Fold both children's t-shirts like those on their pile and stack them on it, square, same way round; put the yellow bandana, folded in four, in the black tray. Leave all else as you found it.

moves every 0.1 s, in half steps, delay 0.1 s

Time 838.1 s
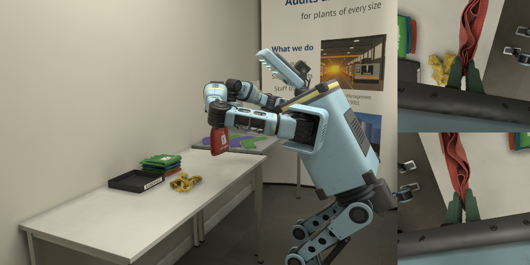C511 R528582727476597495417483553007e596561769 L513581704495597524583517447008e510551618

B557515500
B561516500
L498500500 B563516500
B562516500
B559516500
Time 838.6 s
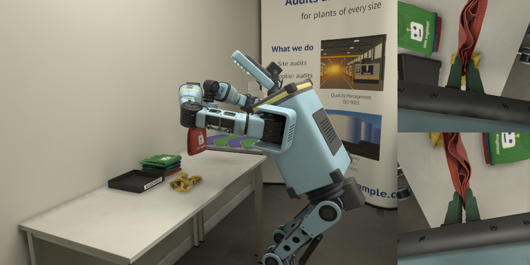C511 R495583736477597495417483553007e564561778 L481581713495597524583517446008e478551628

B553514500
B545512500
B535509500
B524507500
B512503500
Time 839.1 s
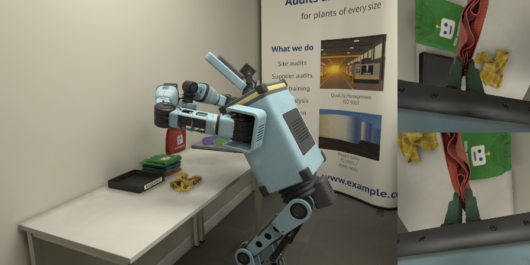C511 R470583743477597495417483553007e542561784 L455582720496597523583517446008e456551634

hold
hold
hold
hold
hold
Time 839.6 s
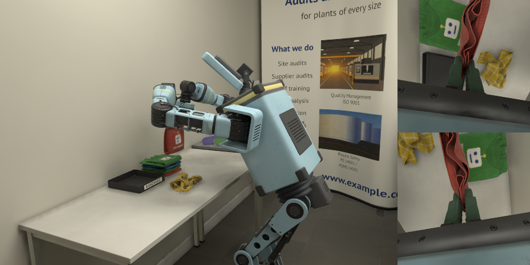C511 R469582743477597495417483553007e541561784 L455581720495597524583517446008e455551634

hold
hold
hold
hold
hold
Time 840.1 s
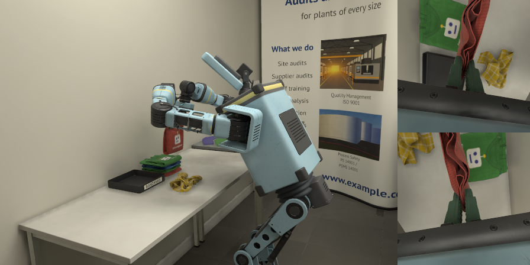C511 R469583743477597495417483553007e541561784 L454581720495597524583517446008e455551634

hold
hold
hold
hold
hold
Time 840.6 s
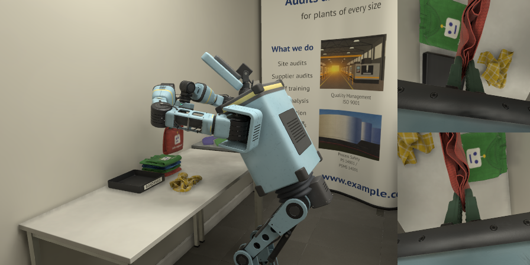C511 R469583743477597495417483553007e541561784 L454581720495597524583517446008e455551634

hold
hold
hold
hold
hold
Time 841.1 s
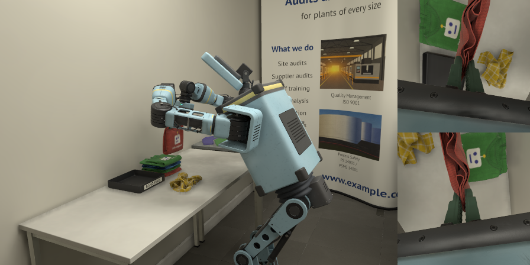C511 R469583743477597495417483553007e541561784 L454581720495597524583517446008e455551634

hold
hold
hold
hold
hold
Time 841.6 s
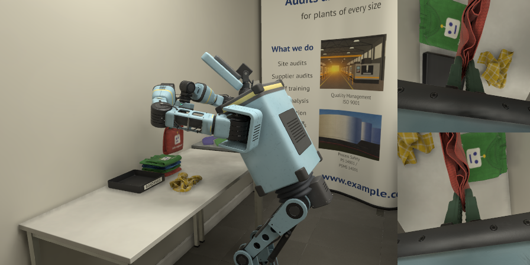C511 R469583743477597495417483553007e541561784 L454581720495597524583517446008e455551634

hold
hold
hold
hold
hold
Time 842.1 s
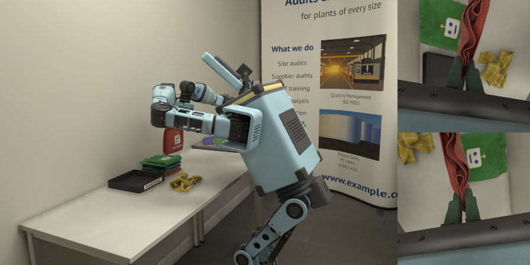C511 R469583743477597495417483553007e541561784 L454581720495597524583517446008e455551634

hold
hold
hold
hold
hold
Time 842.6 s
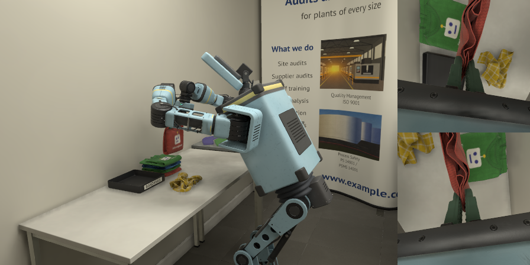C511 R469583743477597495417483553007e541561784 L454581720495597524583517446008e455551634

hold
hold
hold
hold
R496500501497500496500 L496500501497500496500
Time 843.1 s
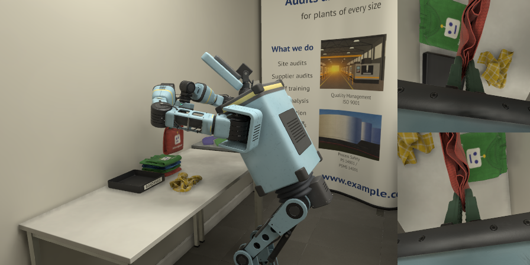C511 R469583743477597495417483553007e541561784 L454581720495597524583517446008e455551634

R492502503497500494500 L492502503497500494500
R487506506494500491500 L487506506494500491500
R483508507492502487500e490488487 L483510507492500487500
R481512507490502485500e488482486 L481514509490500485500
R481514509490500485500e490492485 L483516509490500485500
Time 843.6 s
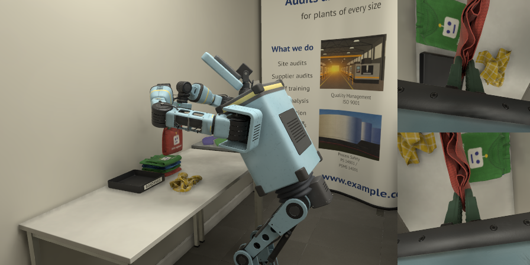C511 R466584744484598490416492554007e538559781 L451583721503598519584508446008e456552639

R483520509490500485500e485504482 L485520508490500485500
R485520508492502487500 L485520508492500487500
R487528506492502487500 L487528506492500487500
R487528506494500491500 L487530506494500491500
R489534506495500493500 L491534506495500493500
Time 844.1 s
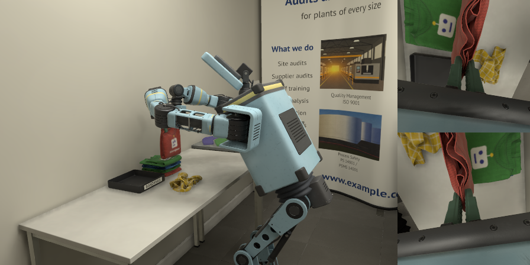C511 R462590746497598481417508555007e534561776 L447589723516598511584493446008e459555647

R491538508497500494500 L491538506495500495500
R489536510497500496500 L489536508497500496500
R485530508 L487530510
R487522508 L489522508
R491514506 L491514506
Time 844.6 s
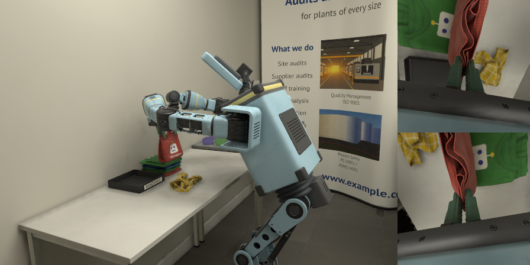C511 R459599748500598479417512554007e532565774 L444598726519598508583488446008e460560651

L494508503
R498502500
hold
L500500500500500498500
R500500500500500498500
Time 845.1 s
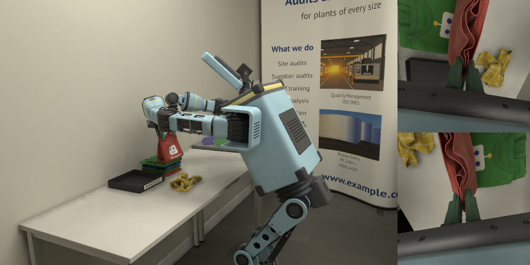C511 R458600749500598479417512554007e531565774 L443599726519598508583489446008e460560651

hold
hold
hold
R496502503 L496502503
R489506508 L489506508
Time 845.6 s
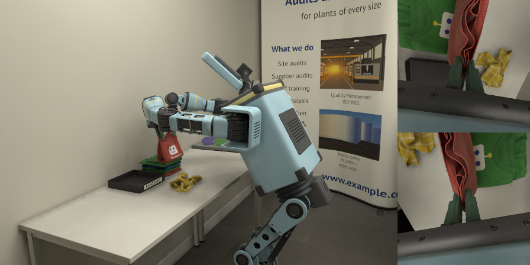C511 R458600749501598479417512554007e531565773 L443599726520598508583488446008e460560652

R482510513500500502500 L482512513500500502500
R476514516 L476516516
R474518516503500504500 L474520516501500504500
R472522517503500504500 L474522516503500504500
R473524519503500504500 L474524516503500504500
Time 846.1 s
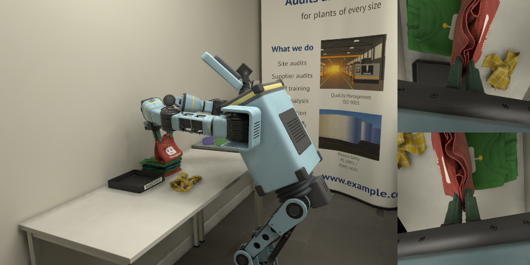C511 R451605753499598480417510554007e528565768 L436604730518598509583490446008e464561659

R474526516503500506500 L475526518503500504500
R476528516503500506500 L477528518503500506500
R478530516503500506500 L480530515503500506500
R478530514505500507500 L480530513505500507500
R480530511505500507500 L482532511505500507500
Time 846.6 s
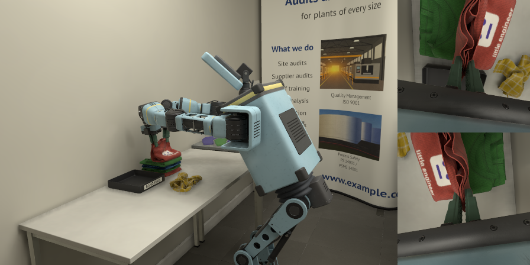C511 R445612757494598483416504554007e525567764 L430611735513598512584496445008e469564666

R482530511505502507500 L482532511505500507500
R485530510505502507500 L485530510505500507500
R489524508503500506500 L489524508503500508500
R493516505503500504500 L493516505503500506500
R496508503503500504500 L496508503
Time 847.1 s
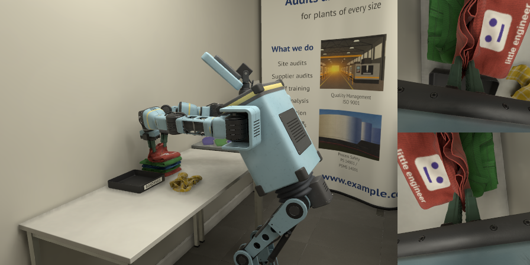C511 R442619760488598487416497555007e525570763 L427618737507598516584503445008e469567666

hold
hold
hold
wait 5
R498506500 L498506500
R496512501502500502500 L496512503502500502500
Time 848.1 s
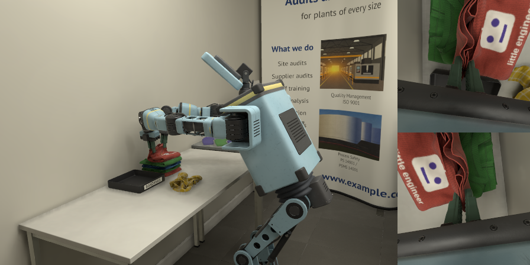C511 R441620760487598488417496555007e525571764 L426618737506598517584504445008e469568666

R494518503503500504500 L495518505503500504500
R495520505503500506500 L494520503503500506500
R495518505 L494520503503500506500
R494516503503500504500e505502505 L494516503503500504500
hold
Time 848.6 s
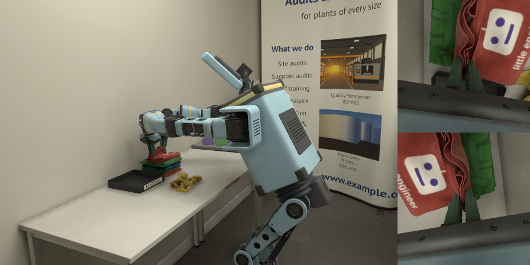C511 R440624761484598490417493555007e526573765 L425623738503598519583508445008e468571664

R500502502
hold
hold
hold
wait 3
R500502500500500500540 L500502500500500500540
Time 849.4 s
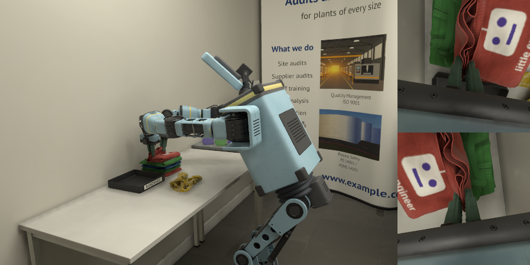C511 R440625761483598490417491555007e526573765 L425624738503598519583508445008e468571664

R498502500500500502540 L498502500500500502540
R498500500500500502534 L498502502502500502537
R496500503503500504500 L496500503503500504500
R494500503503500504500 L494500503503500506500e492494489
R493500505503500506500 L493500505505500505500
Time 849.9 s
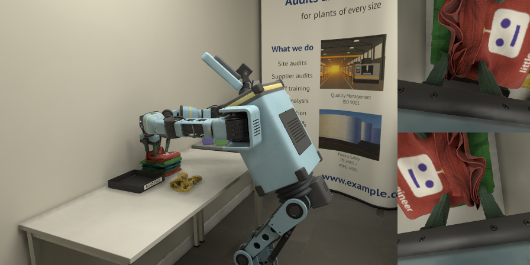C511 R439625761481598491417489555050e527573766 L424624738500598520583511445050e467571663

R491500506505500507500 L491498508505500507500
R487500508506500509500 L485498510505500507500
R482500511506500509500 L482498511506500509500
R480498513506500509500 L480500513506500509500
R478498514508500509500 L478500514506500509500
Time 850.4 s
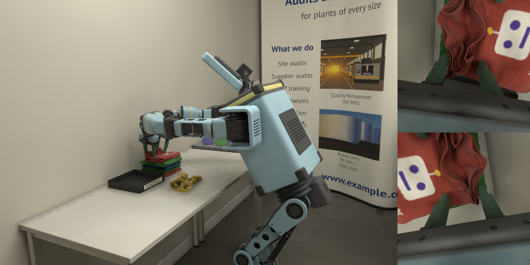C511 R436625764474597496418481554050e527574766 L421624741493597525582520446050e467571663

R478496514508500511500 L478498516508500511500
R478496514508500513500 L478496516510500513500
R478496516508500513500 L478498514510500515500
R480496511508500513500 L480496513508500513500
R483488509508500511500 L485488510506500511500
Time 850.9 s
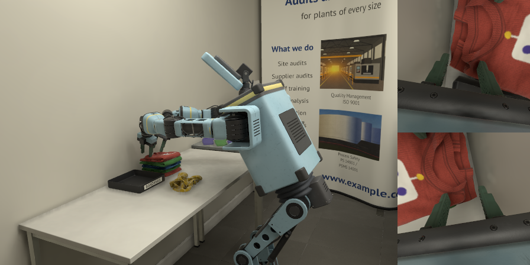C511 R430624767464593503421468552050e527574766 L415623744483593532579532448050e466571662

R489480508506500509500 L487480508506500509500
R493470505503500508500 L490470504505500505500
R498464502503500504500 L496464501503500504500
R506460497502500502500 L506460497503500504500
R513460492502500502500 L513460494
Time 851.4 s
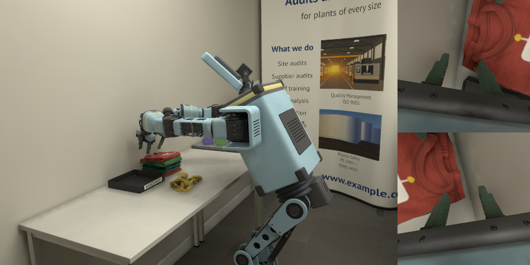C511 R428617769458591507423461550050e528571768 L413616746477591536577539449050e464568659

R516464489 L515462490e485474470
R516466489500500502500 L516466489500500502500
R515474492 L515474490
R513484494e510486515 L511482492
R507492495 L505490495
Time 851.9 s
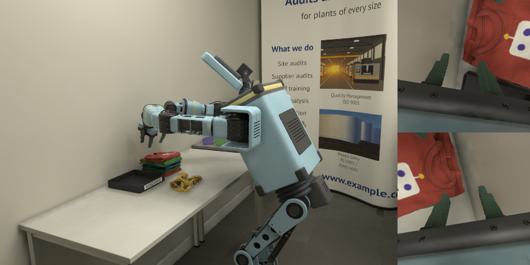C511 R432608766457590507424459550050e532568774 L417607743476590536576541450050e461563653

R502496498 L502496498
hold
hold
hold
B498503500
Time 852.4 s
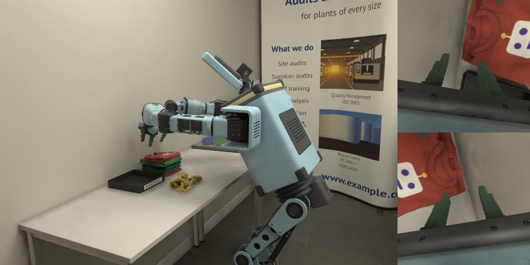C511 R432608766457590507424459550050e532567774 L417606743476590536576541450050e460563652

B495508500
B491513500
B487519500
B484524500
B482528500
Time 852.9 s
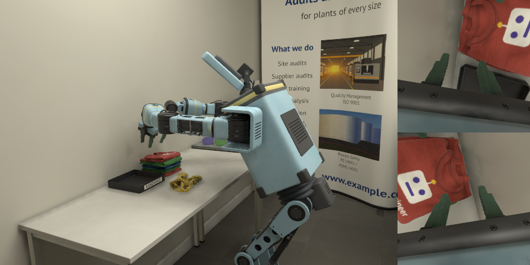C511 R433608757457590507424459550050e532567764 L418606733476590536576541450050e461563643

B480531500
B478534500
B477536499
B477536499
B477536500
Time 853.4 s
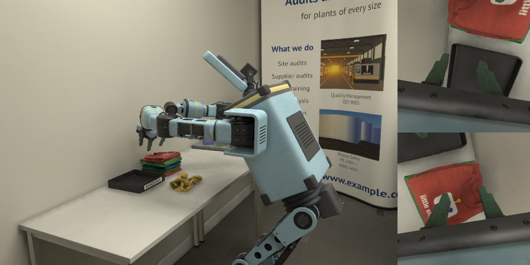C511 R434607735457590507424459550050e533567743 L419606712476590537576541450050e462563621

B477535500
B478534500
B480531500
B482528500
B485523500
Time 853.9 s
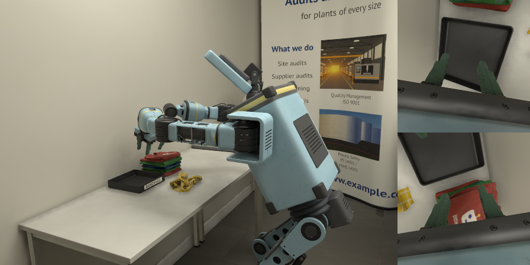C511 R435607714457590508424459550050e534567722 L420606691476590537576541450050e463563600

B488518500
B491514500
B495508500
hold
hold
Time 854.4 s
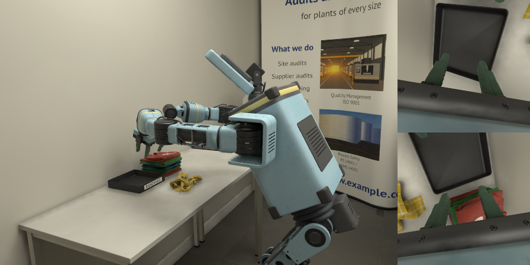C511 R435607706457590508424459550050e535567714 L420606683476590537576541450050e463563593

hold
hold
hold
R504502497500496498484 L508502497500496498480
R508508499499492496500 L515508493499492496500
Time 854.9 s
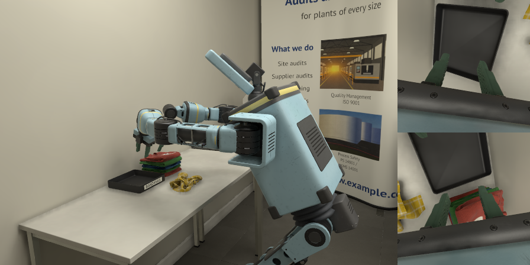C511 R435608706457590507423460549045e535567715 L421606683476590536577540450049e463563593

R513512496499488492500 L523512490499488492500
R517514493498482490500 L530514485498482490500
R523516490498478488500 L538518482498478488500
R525520492498476486500 L541520479498476488500
R527520490498476486500 L543522479498476486500
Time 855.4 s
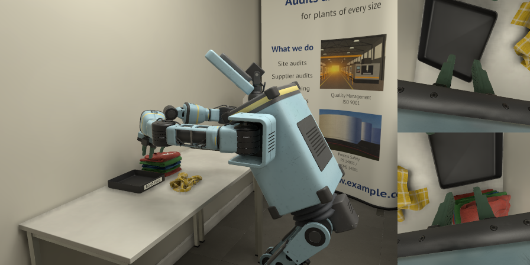C511 R440612705466594499412468536034e535569716 L429611679479593531588532464030e461564588

R525520490498476486500 L543522479498476486500
R525520490498474486500 L545522480498476486500e493502485
R525522490496474487500 L545520480498474486500
R527522490498474486500 L545520478498474486500
R527520492498476486500 L543522479497476484500
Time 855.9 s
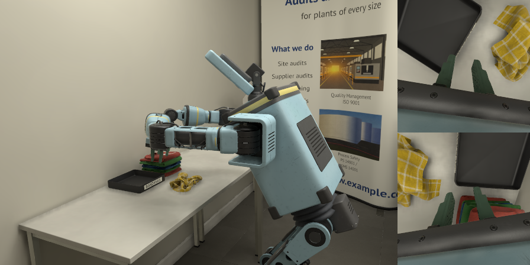C511 R447617702479597490403481514034e535571715 L441617674484595526597520486030e459566584

R527520490498476486500 L543522479499476484500
R525520490498476486500 L543520481500474486500
R525520490498474486500 L545520480498474486500
R525520492498476486500 L543520481498476486500
R523520492498478486500 L540520481498478488500e498506486
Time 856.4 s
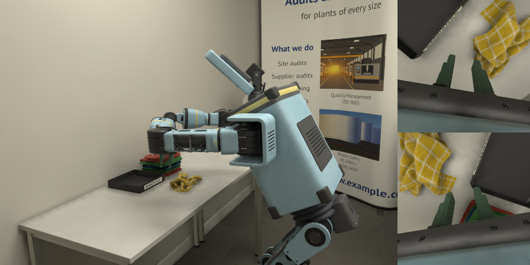C511 R454623700495599484401493492034e534573714 L453622669492597522599507508030e458570580

R521516491498480488500 L534518484498482488500
R515512493499486492500 L524512488499486492500
R512512496499490494500 L519510491499490494500
L510504496
hold
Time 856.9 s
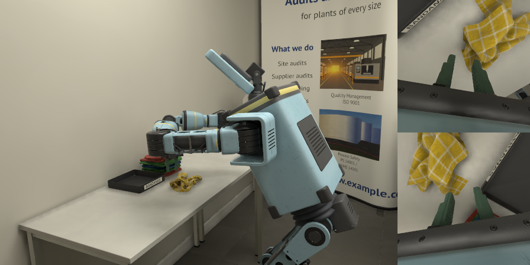C511 R458626698504598483402500480034e533574712 L459626666496598521598500520030e458571578

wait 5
L500500502
hold
hold
hold
R502502500500504500500 L500502500500500500494
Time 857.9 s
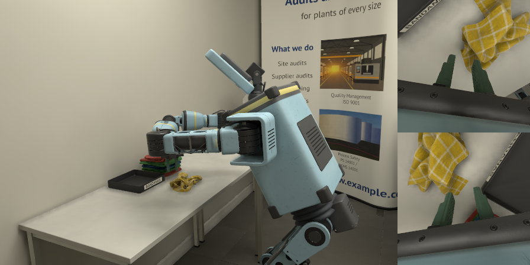C511 R458626698503598483402500480034e533574712 L460626666496598521598500520030e458571578

R502504500502508500500 L500506500502500500500
R504508499502514500500 L502512500504500499500
R506512497502518500500 L502514498504500501500
R506516499502522500500 L502516498504502501500
R506520497502524500500e510506515 L502516498506502501500
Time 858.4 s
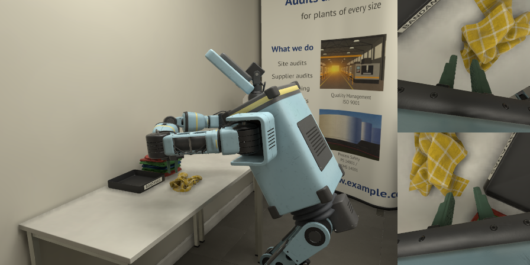C511 R459628698501599485400500494034e535576714 L460629666495597523598500519024e457573577

R506524497504524499500 L502518498506502501500
R506526499504524499500 L502520498506500501500
R504526497502524502500 L504518499506500501500
R506532497502524502500 L504520499506502501500
R506534499504524499500 L502518500506502501500e498504490
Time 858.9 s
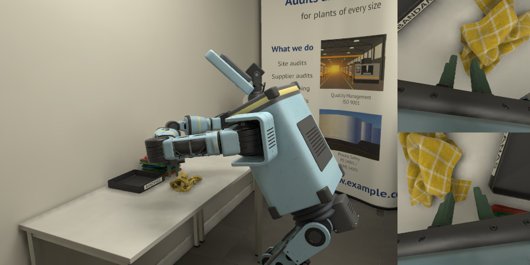C511 R460635697497599488401500517034e538579717 L461634665495596529598500518024e457577573

R506538499504524497500 L502518498504502501500
R504540497504522499500 L502516500504502501500
R504540497504520499500 L502516500504500499500
R504534499502516500500 L502512500504500499500
R502524500502512500500 L500508498504500501500
